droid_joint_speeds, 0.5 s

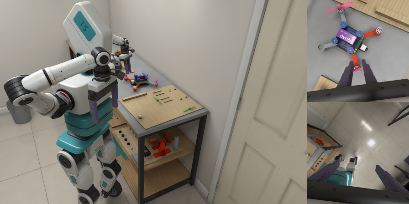R joints 155 42 -113 106 -39 102 -121, 318 -194 403, 0 0 -100, 0 -100 0, 128. L joints 62 144 -115 67 -38 65 -94, -149 717 104, 16 1 -99, 3 -100 0, 30. Torso joints 395. Base. Camera 881 -875 1020, -37 75 -54, 89 46 3

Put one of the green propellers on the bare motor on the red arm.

[0.00, 0.00, 0.00, 0.00, 0.00, 0.00, 0.00, 0.00, -0.33, -0.04, 0.40, 0.65, -0.17, -0.20, -0.01, 0.77, 0.000, 0.000, 0.000, 0.000]
